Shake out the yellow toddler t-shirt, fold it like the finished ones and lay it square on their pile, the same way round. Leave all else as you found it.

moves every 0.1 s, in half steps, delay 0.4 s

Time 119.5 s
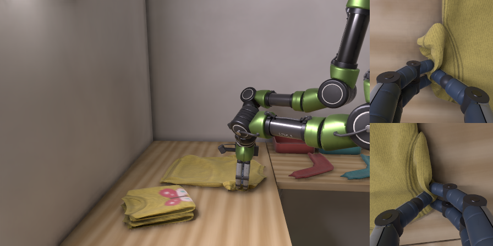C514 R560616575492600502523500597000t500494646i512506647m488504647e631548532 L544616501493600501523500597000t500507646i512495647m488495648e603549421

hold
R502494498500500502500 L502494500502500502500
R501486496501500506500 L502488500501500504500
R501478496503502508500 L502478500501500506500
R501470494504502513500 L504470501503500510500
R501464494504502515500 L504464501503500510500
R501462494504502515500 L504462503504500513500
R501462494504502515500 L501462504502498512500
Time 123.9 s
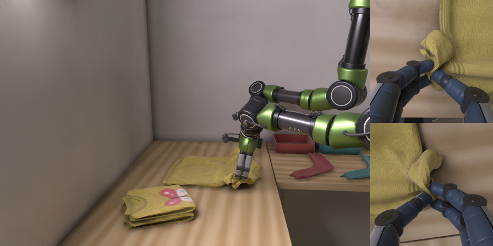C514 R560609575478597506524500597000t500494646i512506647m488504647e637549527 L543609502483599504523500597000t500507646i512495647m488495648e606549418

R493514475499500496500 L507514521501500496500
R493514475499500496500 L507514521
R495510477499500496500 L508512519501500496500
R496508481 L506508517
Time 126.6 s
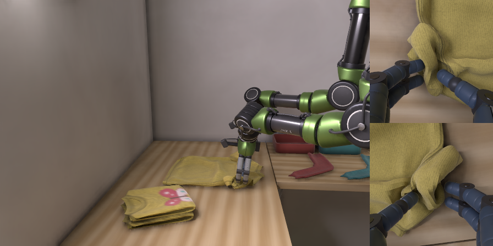C514 R558614567485599504524500597034t500474646i512525647m488525647e636549526 L545614510488599503523500597021t500519644i512481646m488481645e601548424

R500490500502500502500 L500492498500500502500
R502480500501500506500 L500482498499500504500
R502468502503502510500 L501468496501500508500
R503460504504502513500 L499460492502500512500
R503456506504502515500 L497456490504500515500
R503458510504502515500 L496456487504500515500
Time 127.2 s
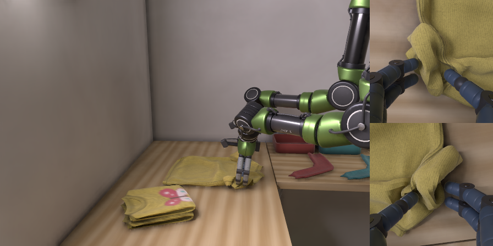C514 R558614567485599504524500597034t500474646i512525647m488525647e636549526 L545614510488599503523500597034t500526646i512475647m488475647e601548424

R500460516502502512500 L492460483502500512500
R499464524503504508500 L489464478502500512500
R497468534503504506500 L483468474502500512500
R495472540503504506500 L480472467502500512500
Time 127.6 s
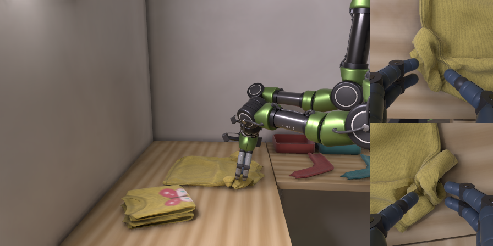C514 R558608568478597506525500597034t500474646i512525647m488525647e639549524 L544608509482598504523500597034t500526646i512475647m488475647e604549421

R495476538501502506500 L480478469502500512500
R496482532 L483484474503500510500
R497488520501500504500 L490490483
R499494510502500502500 L495494489
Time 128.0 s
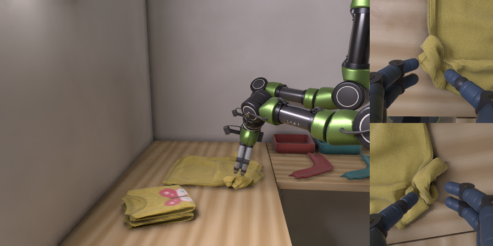C514 R557603571473596508527500596034t500474646i512525647m488525647e639549524 L543603506476597505523500597034t500526646i512475647m488475647e606549419

hold
hold
hold
R496506499499502496500t500501500 L500506498499502496500t500499500i500501500
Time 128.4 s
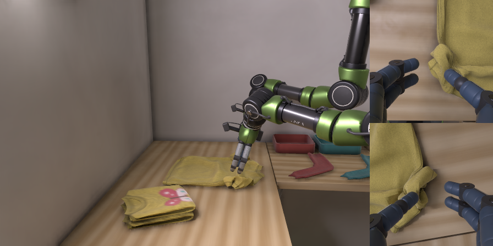C514 R556600577471595508528500596034t500474646i512525647m488525647e637549526 L540600502471595507523500597034t500526646i512475647m488475647e608549416

R492514499497504494500t500504499i500497500m500497500 L501516496499506492500t500494498i500505499m500504499
R484526500496508487500t500501500i500499500m500499500 L501528496496510487500t500497500i500503500m500503500
R480536499494510483500i500499500 L501536496494514483500t500493498i500506499m500506499
R478540499494512481500 L500540498493516479500t500501500i500500501m500499500
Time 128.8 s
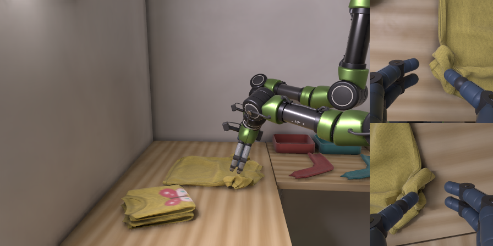C514 R556600577470595509528500596034t500474646i512525647m488525647e637549527 L539600502470595507523500597034t500526646i512475647m488475647e608549415

R480542497494512481500 L500540498493516477500t500501500i500499500m500499500
R486538496494512481500 L500538498495516479500t500503501
R493536495494510485500 L500536498494512483500
R497534496496506487500 L502534500496510487500
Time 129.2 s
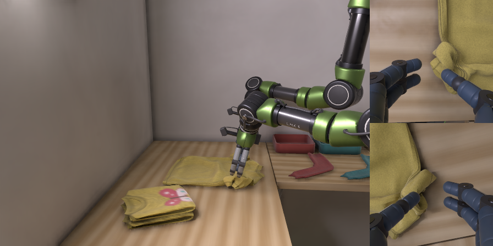C514 R554604577477597507531500595031t500476645i512524646m488524647e634548529 L540604501477597506528501596024t500521645i512480646m488479646e607549417

R499532494495504489500 L502532502497506490500
R499530494495502489500 L501530504497504492500
R499526494495502491500 L503528504497504492500
R499522496497502492500 L503522504
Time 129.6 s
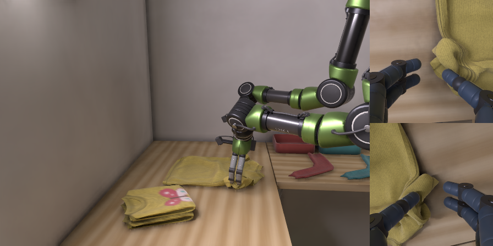C514 R552612577488599505538500593032t500475646i512524646m488524647e629547533 L540611501489599504536500593028t500523645i512478646m488478646e601548423

R500516498 L501516504499504496500
L502510502
Rt500499500
hold
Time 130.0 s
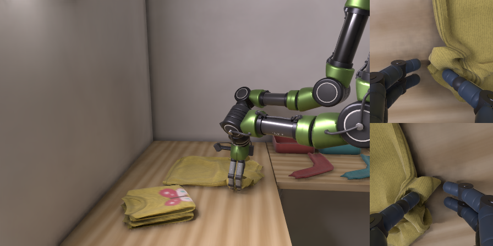C514 R551616576493600503539500592032t500475646i512524646m488524647e627547535 L540616502494600502538500592028t500523645i512478646m488478646e599548425

hold
Rt500498501
hold
R502506498t500502501i500496500m500496500 Lt500497500i500504500m500503500
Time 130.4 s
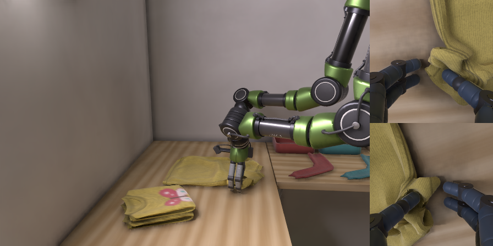C514 R551617576495600502539500592031t500476645i512524646m488524647e626546536 L540617503495600502540500592028t500523645i512478646m488478646e597548426

Rt500503501i500495500m500495500 Lt500496500i500505500m500504500
Rt500504501
Rt500504500i500495500m500495500 Lt500496500i500505500m500504500
Rt500499500i500495500m500495500 Lt500496500i500505500m500504500
Ri500495500m500495500 Li500505500m500504500
Ri500495500m500495500 Lt500496500i500505500m500504500
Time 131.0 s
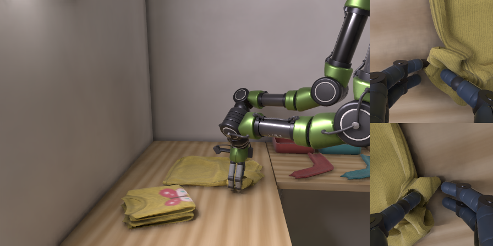C514 R551617576495600502539500592026t500477645i512521647m488521647e625546536 L540617503495600502540500592022t500520645i512481646m488480646e597548426

Ri500495500m500495500 L502502498i500505500m500504500
Ri500495500m500495500 Lt500497501i500505500m500504500
Rt500498501i500495500m500495500 Lt500497501i500505500m500504500
Ri500495500m500495500 Lt500496501i500505500m500504501
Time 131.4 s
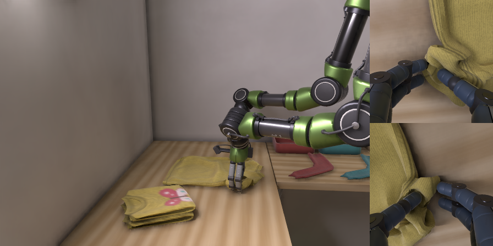C514 R551617576495600502539500592020t500478645i512515647m488515647e625546536 L540617503495600502540500592014t500516645i512486647m488485646e597548426

Ri500495500m500495500 Lt500495500i500505500m500504500
Ri500495500m500495500 Lt500495500i500505500m500505500
Ri500495500m500495500 Lt500495500i500506500m500506500
Ri500495500m500495500 Lt500495500m500505500
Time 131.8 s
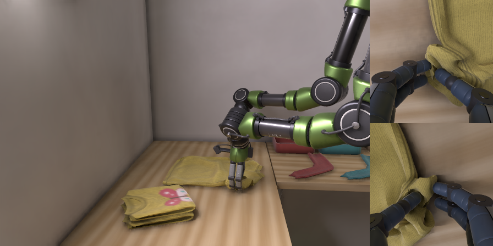C514 R551617576495600502539500592015t500477645i512510647m488510647e625546536 L540617503495600502540500592006t500513645i512492647m488489646e597548426

Ri500497500m500497500 Lt500500499m500505500
Rt500510497i500492496m500492496 Lt500497499m500502499
Rt500522492i500484491m500484491 Lt500486493i500513494m500510495
Rt500529486i500479487m500479487 Lt500475487i500521489m500517490
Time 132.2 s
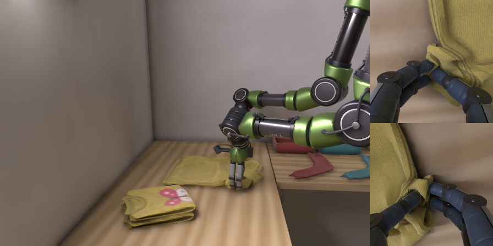C514 R551617576495600502539500592010t500477645i512505647m488505647e625546536 L540617503495600502540500592000t500509646i512495648m488494647e597548426

Rt500523488 Lt500469480i500526484m500523486
Rt500522489 Lt500470481
Lm500522487
hold
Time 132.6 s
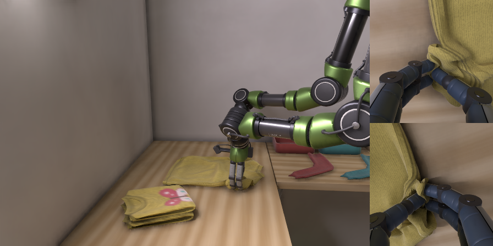C514 R551617576495600502539500592000t500485643i512498644m488497644e625546536 L540617503495600502540500592000t500509646i512496648m488496647e597548426

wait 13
R504498503 L501496496500498500500
R505492507 L501490492
R507482511502500502500 L500482486502496502500
R508476515503500504500 L500476482501494504500
R508474517503500506500 L501474478501494506500
R508478517503500506500 L501478476501494506500
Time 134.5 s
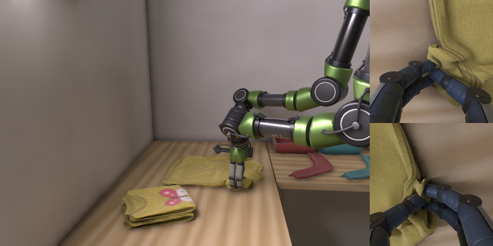C514 R551617576495600502539500592000t500485642i512498644m488497644e626546536 L540617502495600502539500592000t500507645i512497647m488497646e598548426

R508484519 L501484474501494506500
R508492519501498504500 L501492474501494504500
R507496521502496502500 L500498472502494502500
R506500519500494502500 L500500470502494502500
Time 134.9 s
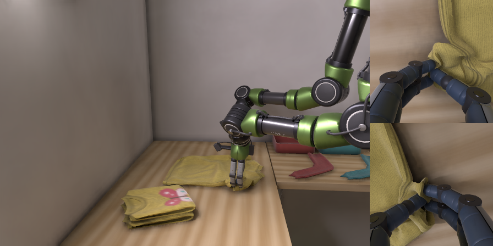C514 R552614579493600503539500592000t500486642i512498644m488497644e626547535 L540614500493600503537500593000t500507645i512497647m488497646e600548424

R506502517 L500504472500494502500
R504502513500496500500 L501504476
L502502484500496500500
R501500504 L501502490500498500500
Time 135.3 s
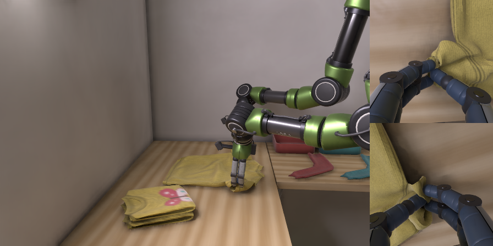C514 R553613582490599504538500592000t500486642i512498644m488497644e627546536 L540612496491600503534500594000t500507645i512497647m488497646e603549421

R502500500 L501500496
hold
hold
R498504500
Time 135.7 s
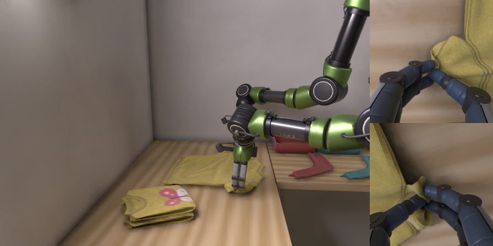C514 R553613584490599504536500593000t500486642i512498644m488497644e626546538 L540613493490599503531500595000t500507645i512497647m488497646e605549418

R494510501500500498500
R492514503
R490516503
R494512501500500498500
hold
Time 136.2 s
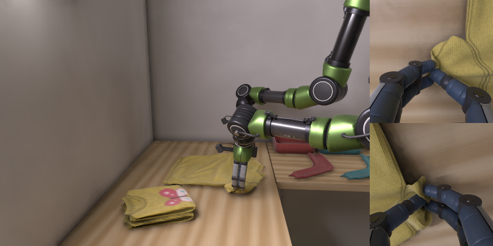C514 R553614585491599504536500593000t500486642i512498644m488497644e625546538 L540613493490599503531500595000t500507645i512497647m488497646e605549418

hold
hold
R500498498
hold
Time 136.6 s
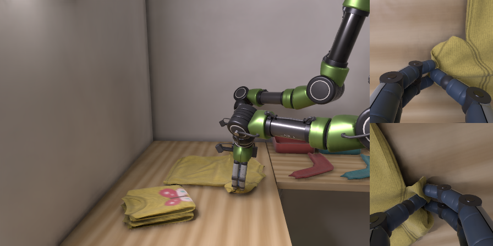C514 R552616585492600504536499593000t500486642i512498644m488497644e623545540 L540613493490599503531500595000t500507645i512497647m488497646e605549418

Ri500483490m500484490
R502498502t500514494i500493495m500494495
Rt500501500i500512501m500512501
R503500504t500491503i500523502m500525503
R503500504t500488504i500526503m500526503
R505500507t500488503m500521502
R505498507t500493502i500509501m500509501
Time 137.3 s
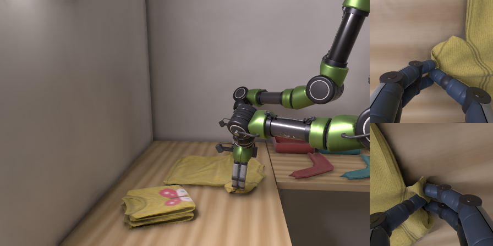C514 R552616585492600504536499593000t500486642i512498644m488498643e623545540 L540613493490599503531500595000t500507645i512497647m488497646e605549418

R505498505t500496501
R503498504t500497501
R503500504
R503500504t500499500
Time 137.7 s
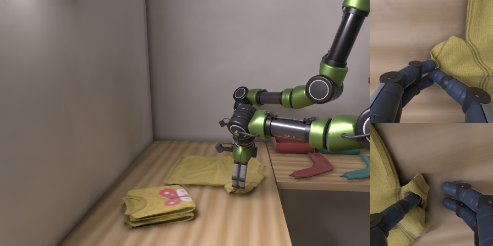C514 R552616586492600504536499593030t500476645i512523646m488523646e623545540 L540613493490599503531500595000t500507645i512497647m488497646e605549418

hold
R502498502500500500500t500501500
hold
Rt500502500
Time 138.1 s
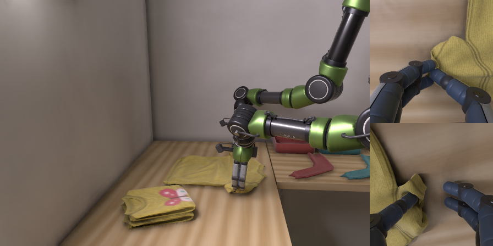C514 R553616587492600504536499593034t500473646i512524647m488524647e623545541 L540613493490599503531500595000t500507645i512497647m488497646e605549418

hold
Rt500502499
Rt500498499i500503500m500503500
R502494498502500502500t500494499i500506500m500506500
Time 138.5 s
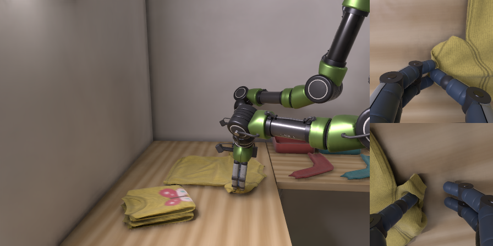C514 R553616588492600503536500593034t500473646i512524647m488524647e623545541 L540613493490599503531500595000t500507645i512497647m488497646e605549418

R504486499501500504500t500492500i500506500
R506474497503500508500t500493500
R510466497503500510500t500498500
R513460496504500513500t500501500
R513458496506500513500
R515460490506498513500
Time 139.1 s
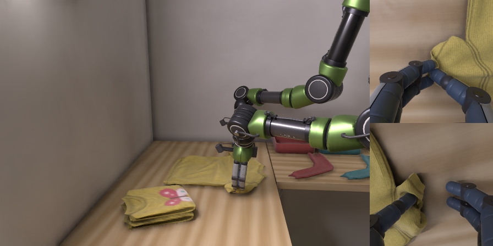C514 R553615588491600504536500593042t500470645i512528647m488529647e623545541 L540613493490599503531500595000t500507645i512497647m488497646e605549418

R516462488506498515500
R519464482506498515500
R521464481506498515500
R519470480504498513500
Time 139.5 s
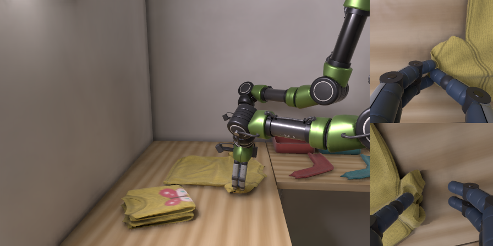C514 R554610588485599506536500593045t500468645i512530647m488530647e627546538 L540613493490599503531500595000t500507645i512497647m488497646e605549418

R517476482503498510500
R512484487
hold
hold
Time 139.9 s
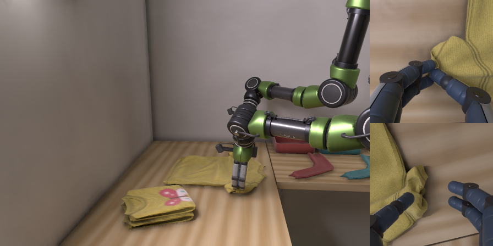C514 R556604586477597509535500594045t500468645i512530647m488530647e632548532 L540613493490599503531500595000t500507645i512497647m488497646e605549418

hold
hold
hold
hold
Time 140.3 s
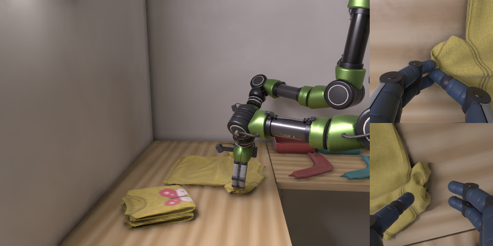C514 R558601584473596510534500594045t500468645i512530647m488530647e636548529 L540613493490599503531500595000t500507645i512497647m488497646e605549418

hold
R502498498500508500500t500504500i500495500m500494500
R502498498498516498500
R503500496495526495500t500504500i500495500
R503500496493536493500t500501500i500499500m500499500
R503502496491542493500t500506499i500495499m500495499
R503504496491544493500t500503500i500498500m500499500
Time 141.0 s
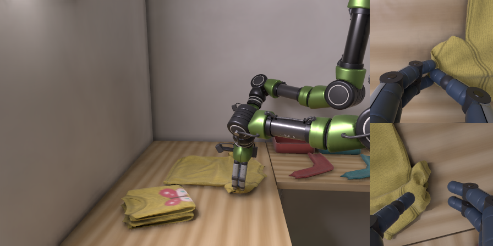C514 R558601584473596510536500593041t500470645i512529647m488528647e636548529 L540613493490599503531500595000t500507645i512497647m488497646e605549418

R503506496489544492500t500506499i500495499m500494499
R503506496489546492500t500500501i500501500m500501500
R504508499489546492500
R504510499491546493500
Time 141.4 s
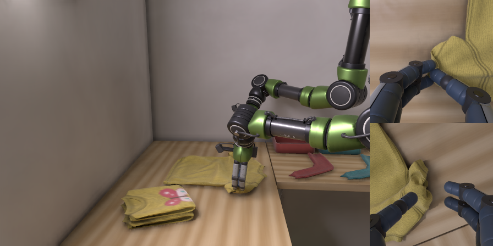C514 R559602583479597511553502585033t500474645i512524646m488524647e637549527 L540613493490599503531500595000t500507645i512497647m488497646e605549418

R504512499491546493500
R502512498491546491500
R503512496489546490500
R503512496489546492500
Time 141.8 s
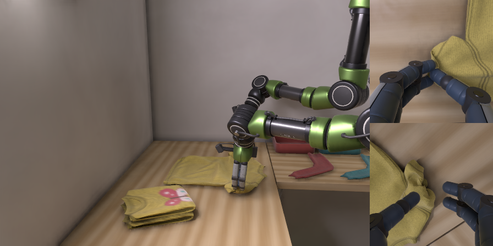C514 R559603583487599509574504567031t500475646i512524646m488523646e638549526 L540613493490599503531500595000t500507645i512497647m488497646e605549418

R502514498491546493500
R502514498491544493500
R502516498491544493500
R500516498491540493500
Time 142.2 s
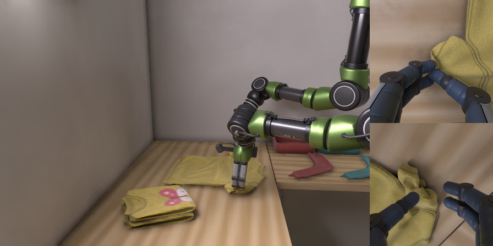C514 R560605583493600506587503549032t500475646i512524646m488524646e638549525 L540613493490599503531500595000t500507645i512497647m488497646e605549418

R501518496495532495500
R501520496498524498500
R501524494500518500500
R503526494500516500500
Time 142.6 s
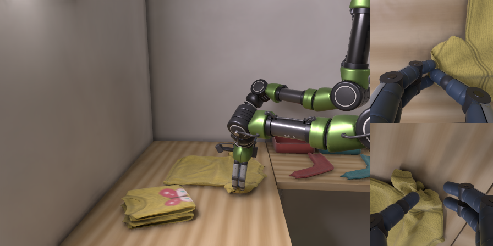C514 R560608583499600501597501523032t500475646i512524646m488524646e639549525 L540613493490599503531500595000t500507645i512497647m488497646e605549418

R501530494500514500500
R501532492500514500500
R501528494500512500500
R501522494500510500500
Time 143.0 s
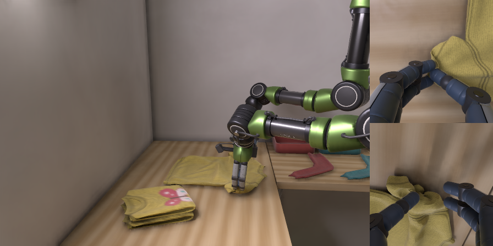C514 R560611582500600500599500513032t500475646i512524646m488524646e639549524 L540613493490599503531500595000t500507645i512497647m488497646e605549418

R501514496
hold
Rt500498500
hold
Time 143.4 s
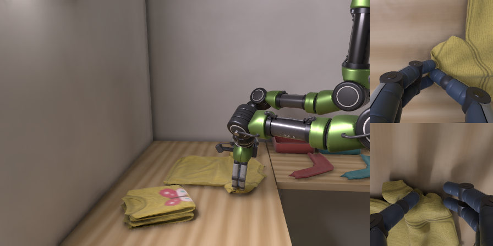C514 R560616582500600500600500505031t500475646i512524646m488524646e640549524 L540613493490599503531500595000t500507645i512497647m488497646e605549418

hold
Rt500503501i500496500m500495500
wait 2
Rt500504500i500496500m500495500
Rt500504500i500496500m500495500
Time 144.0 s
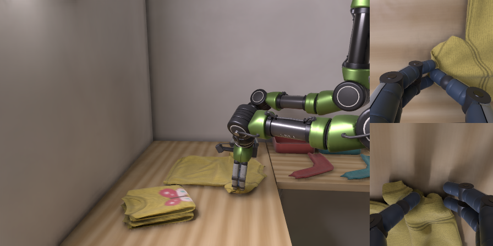C514 R560617581500600500600500503030t500476644i512524646m488524646e640549524 L540613492490599503531500595000t500507645i512497647m488497646e605549418

Rt500504500
Rt500504500i500496500m500495500
Rt500504500i500496500m500495500
Rm500495500
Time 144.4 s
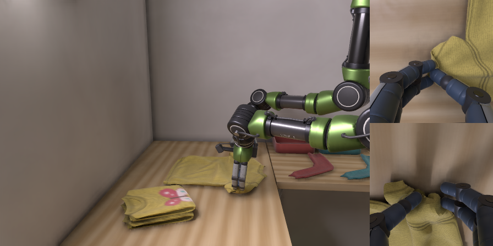C514 R559617581499600500600501503024t500479645i512520646m488519646e640549524 L540613492490599503531500595000t500507645i512497647m488497646e605549418

Rt500503501i500496501m500495500
Rt500503501i500496501m500495500
Rt500499501i500496501m500495500
Rt500498500i500494500m500494500
